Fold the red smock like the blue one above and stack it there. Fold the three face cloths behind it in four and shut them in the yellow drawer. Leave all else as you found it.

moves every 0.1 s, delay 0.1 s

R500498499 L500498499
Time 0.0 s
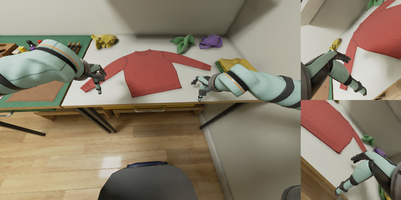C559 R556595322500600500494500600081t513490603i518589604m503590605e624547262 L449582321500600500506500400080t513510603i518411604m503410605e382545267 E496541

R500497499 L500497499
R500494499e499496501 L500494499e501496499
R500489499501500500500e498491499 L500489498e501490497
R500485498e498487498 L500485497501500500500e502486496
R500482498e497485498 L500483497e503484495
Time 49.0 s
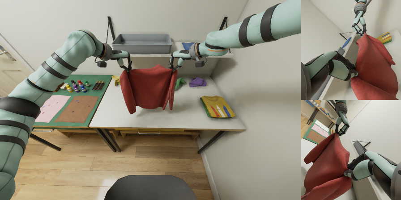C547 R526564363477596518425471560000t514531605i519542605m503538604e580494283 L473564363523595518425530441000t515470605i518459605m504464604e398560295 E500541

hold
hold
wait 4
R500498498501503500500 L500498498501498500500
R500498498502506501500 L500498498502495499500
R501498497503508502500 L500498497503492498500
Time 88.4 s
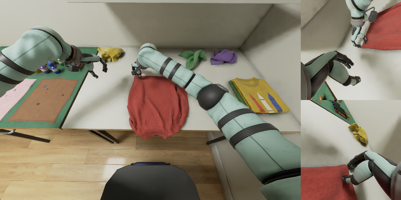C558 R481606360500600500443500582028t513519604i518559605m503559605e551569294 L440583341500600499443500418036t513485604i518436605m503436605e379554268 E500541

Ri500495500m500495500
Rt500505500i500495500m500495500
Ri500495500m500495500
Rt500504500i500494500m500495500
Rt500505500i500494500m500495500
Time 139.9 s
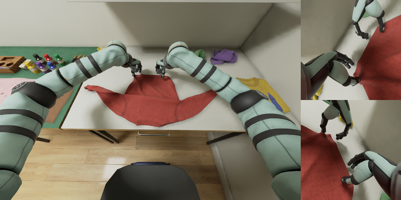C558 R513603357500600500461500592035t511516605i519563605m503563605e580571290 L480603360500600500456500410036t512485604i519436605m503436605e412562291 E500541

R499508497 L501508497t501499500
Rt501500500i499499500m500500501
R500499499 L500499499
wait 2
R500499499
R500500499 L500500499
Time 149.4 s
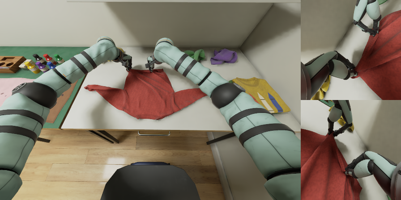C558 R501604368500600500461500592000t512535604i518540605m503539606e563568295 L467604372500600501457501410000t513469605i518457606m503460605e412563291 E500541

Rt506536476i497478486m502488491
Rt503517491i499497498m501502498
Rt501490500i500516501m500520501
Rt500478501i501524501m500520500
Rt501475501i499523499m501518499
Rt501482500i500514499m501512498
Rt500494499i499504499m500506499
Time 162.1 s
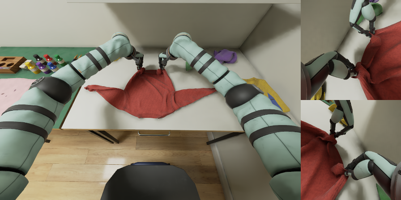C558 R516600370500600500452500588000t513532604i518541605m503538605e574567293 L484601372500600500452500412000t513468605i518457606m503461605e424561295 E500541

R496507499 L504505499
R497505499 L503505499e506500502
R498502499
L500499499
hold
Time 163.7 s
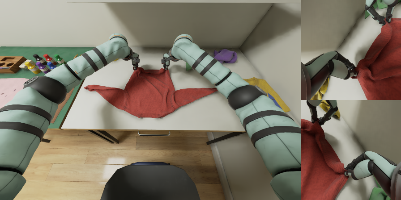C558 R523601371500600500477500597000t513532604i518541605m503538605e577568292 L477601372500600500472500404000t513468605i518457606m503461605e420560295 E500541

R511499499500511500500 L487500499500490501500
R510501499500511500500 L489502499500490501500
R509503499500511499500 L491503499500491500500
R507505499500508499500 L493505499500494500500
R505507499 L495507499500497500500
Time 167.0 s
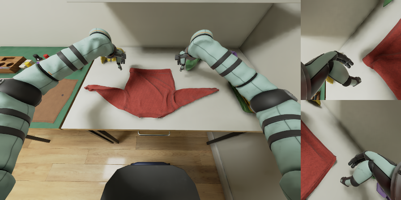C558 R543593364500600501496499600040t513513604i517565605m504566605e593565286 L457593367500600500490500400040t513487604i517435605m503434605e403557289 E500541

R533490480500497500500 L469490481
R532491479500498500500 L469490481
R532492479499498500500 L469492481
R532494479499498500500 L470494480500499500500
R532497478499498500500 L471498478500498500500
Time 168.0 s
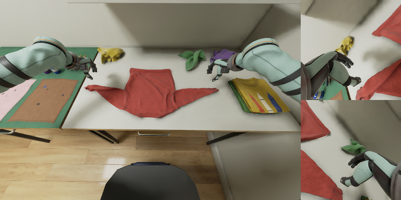C558 R578590341500600501490499599040t513513604i517565605m504566605e623558258 L425590345500600500496500400040t513487604i517435605m503434605e376548264 E500541

R519503485 L483503485500498500500
R511501491 L490502491
L497500497499499500500
hold
R500499500
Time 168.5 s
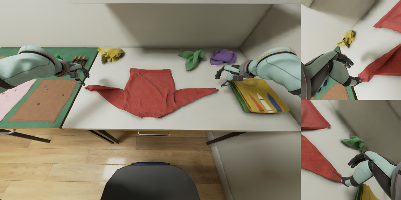C558 R586592335500600500490500599040t513513604i517565605m504566605e628555249 L417592339500600500500500400040t513487604i517435605m503434605e371545256 E500541

hold
hold
R502503498t500497500i500504500m500503500 L499502498500502500500t500505500i500495500m500495500
R504507498 L497507498500503500500
R504510497 L496510498500504500500
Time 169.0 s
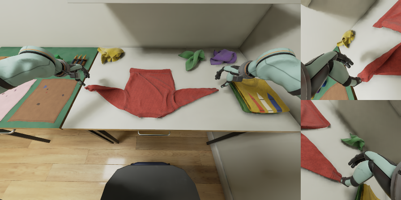C558 R586594335500600500490500599042t513512604i517567605m504567605e628555249 L417593339500600500498500400044t513489604i517432606m503432605e371545256 E500541

R505511497 L497512498501505500500
R505513498 L497513498501505500500
R504514498 L497514498500504500500
R502514498 L499513499
R501513498 L500513499
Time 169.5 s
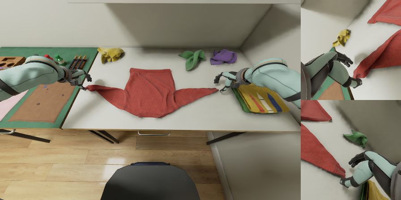C558 R589601335500600500490500599046t513510604i517569605m504569605e629558247 L415601338500600500490500400049t513492604i517430605m503430605e370547254 E500541

R501511498 L499511499
R500508499 L500508499
R500504499 L500504499
hold
hold
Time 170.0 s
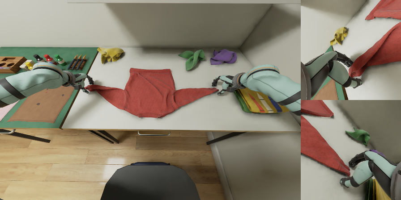C558 R589606334500600500490500599046t513510604i517569605m504569605e628561246 L415606338500600500490500400049t513492604i517430605m503430605e371550254 E500541

hold
R500499499 L500499499
R500500499 L500500499
R500501499 L500501499
L500501499
R500500499 L500501499
L500501499
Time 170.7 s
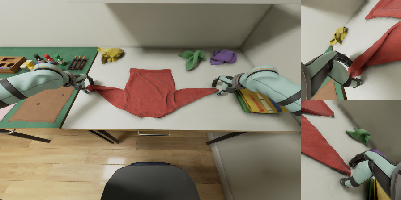C558 R589607334500600500490500599046t513510604i517569605m504569605e628561246 L415607338500600500490500400049t513492604i517430605m503430605e371551254 E500541

L500501499
hold
hold
Rt500506500i500495500m500496500 L500502499t500494500i500505500m500505500
hold
Ri500495500m500495500
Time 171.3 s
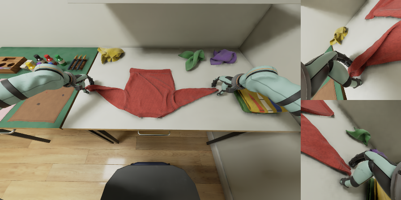C558 R589608335500600500490500599045t513511604i517568605m504568605e628562246 L415608339500600501490501400049t513492604i517430605m503430605e371551255 E500541

Rt500504500i500495500m500496500 Lt500495500i500505500m500505500
Rt500503500i500495500m500496500 Lt500495500m500505500
R499499499t500503500i500495500m500496500 Lm500505500
R499500499t500503500i500495500m500496500 Li500505500m500505500
R500501499t500503500i500495500m500496500 Lt500495500m500505500
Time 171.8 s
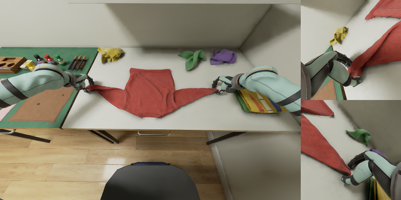C558 R589608335500600500490500599031t513517604i517561605m504561605e628562247 L415607339500600501490501400040t513488604i517433606m503438605e371551255 E500541

Rt500504500m500496500 L499501499i500505500m500505500
Ri500495500m500496500 L500502499t500495500i500506500m500505500
Rt500504500i500495500m500496500 L500502499t500495500i500506500m500505500
R500500499t500504500i500494500m500496500 Lt500495500i500506500m500505500
Rt500504500i500493499m500496500 Lt500495500i500507500m500505500
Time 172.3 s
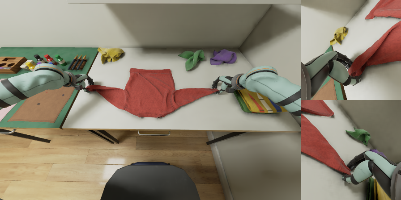C558 R589607335500600501490499599023t513521604i517557606m504555605e628562247 L415607339500600501490501400031t513484605i517437606m503445605e371551255 E500541

R500501499t500504500i500493499m500496500 Lt500495500i500507499m500505500
Rt499504500i500493499m500496500 Lt500494500i500508499m500505500
Rm500496500 L500502498t500494500i500509499m500505500
R500500500t500504500i500496500m500496500 Lm500505500
Rt500505500i500496500m500496500 Lt500494500i500505500m500505500
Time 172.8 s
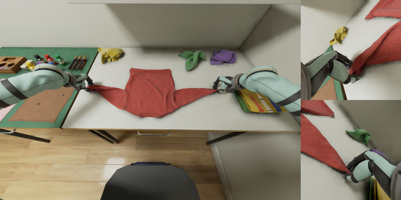C558 R589607335500600500490500599011t513525605i517548605m504549605e628562247 L415607339500600500490500400017t513479605i517445605m503453605e371551255 E500541

R500501500t500505500m500496500 Lt500493499i500505500m500505500
Rt500506500i500496500m500495500 L500501500t500492499m500505500
Rt500507499i500496500m500495500 Lt500491499i500505500m500505500
R500501500t500508499i500495499m500495500 Li500505500
Rt500509499i500494499m500494500 L500501500t500494500i500505500
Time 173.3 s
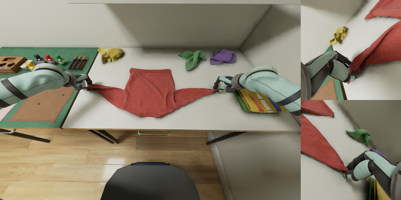C558 R589607335500600500490500599004t513527606i517545606m504544606e628562247 L415607339500600500490500400005t512474605i517452605m503460606e371551255 E500541

Rt500505499i500494498m500494499 Lt500493500i500506500
R500501499t502521492i499488495m500493496 L500502499t500492499i500506499
R500501499t504537481i497477488m501487492 Lt500493499i500506498m500502499
Rt507547470i496471482m502483489 L500502499t501487496i500507498m501504498
Lt503471487i498517492m501510494
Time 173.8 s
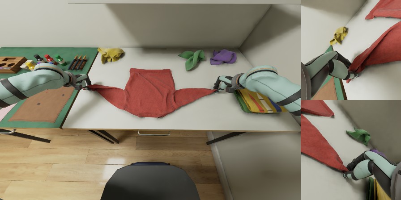C558 R589607335500600500490500599001t513528606i518542605m503542606e628562247 L415607339500600500490500400001t512472606i518457606m503460606e371551255 E500541

L500501499t506458475i497526485m502515490
Lt507455471i496528482m502517489
L500501500m501516489
hold
hold
L500501499i496528482
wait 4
R501501499 L500502499
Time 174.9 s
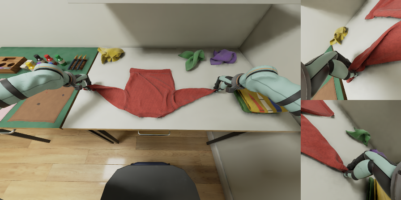C558 R589607335500600500490500599000t513529605i518542605m503542606e628562247 L415607339500600500490500400000t513470605i518457606m503462605e371551255 E500541

hold
L500501499
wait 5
R501497504 L499498503
R501493509 L498494508
R501491513 L497490511
R501489514 L497489512500501500500
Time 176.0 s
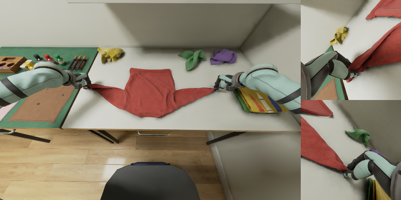C558 R589606336500600500490500599000t513529605i518542606m503542606e627562248 L415606340500600500490500400000t513470605i518457606m503462605e371551255 E500541

R500489514501498500500 L497490512500503500500
R500491514501496500500 L497492512501505500500
R500495514500492500500 L498495513501509500500
R499498514500488500500 L498497513500512501500
R499499513501487500500 L497499512500513501500
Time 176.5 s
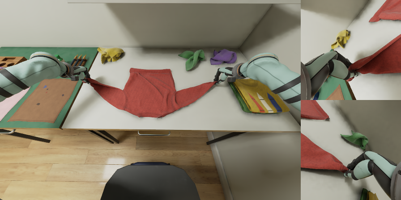C558 R590602345500600500483500598000t513529605i518542606m503542606e624563255 L413602348500600500482500402000t513470605i518457606m503462605e373552259 E500541

R499500512501487500500 L498500511501512500500
R499500510500489500500 L499500508501510500500
R499499507500493499500 L499500506500507500500
R499499503501496499500 L499499503500504500500
R500499500501499500500 L500499500
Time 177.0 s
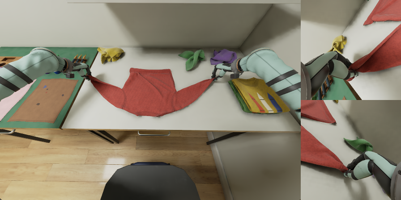C558 R589603351500600500462500593000t513529606i518542606m503542606e620565260 L412603353500600500462500407000t514470605i518457606m503462605e376555263 E500541

L500499499
hold
hold
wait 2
R494492499
R488485498
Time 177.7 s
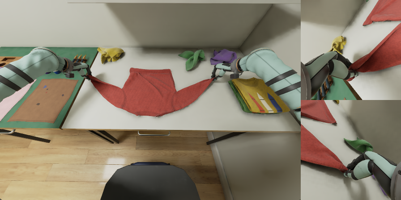C558 R589603352500600501461500592000t513529606i518542606m503541606e620566260 L412603354500600500461500408000t514470605i518457606m503462605e376555264 E500541

R485481498499500500500
R482478498
R480477498
R479475498
R479474498500499500500
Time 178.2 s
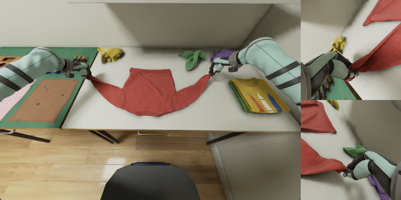C558 R579592351500600500461500592000t513529606i518542606m503541606e619560265 L412603354499600500461500408000t514470605i518457606m503462605e376555264 E500541

R479475498
R478476498
R477477498
R475479498
R474480498500500501500
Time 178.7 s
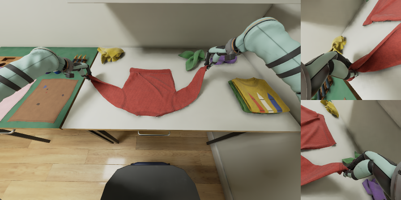C558 R568580351501600500461501592000t513529606i518542606m503541606e616556270 L412603354499600500461500408000t514470605i518457606m503462605e376555264 E500541

R474481498
R473481498
R473481498
R473481498
R473482498
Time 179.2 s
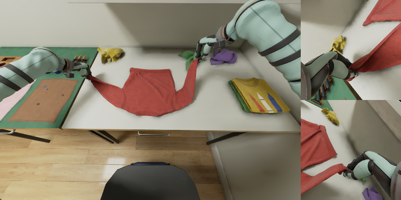C558 R553570350500600500461500592000t513529605i518542606m503541606e609551278 L412603354499600500461500408000t514470605i518457606m503462605e376555264 E500541

R473483499
R473485499
R472488498
R471491498
R470494498
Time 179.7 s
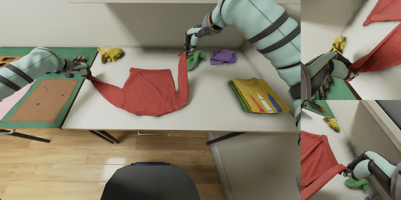C558 R537562350500600499461501592000t513529606i518542606m503541606e600546286 L412603354500600500461500408000t514470605i518457606m503462605e377555264 E500541

R469497499
R469498499
R469498498
R469499498e474502512
R470500498e473503511
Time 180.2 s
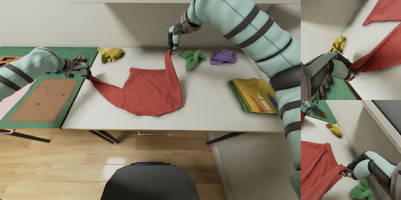C558 R518561350500600499461501592000t513529605i518542606m503541606e586544294 L412603354500600500461500408000t514470605i518457606m503462605e377555264 E500541

R470501499
R471504498
R472508497501499500500
R473511498
R473513498500499501500
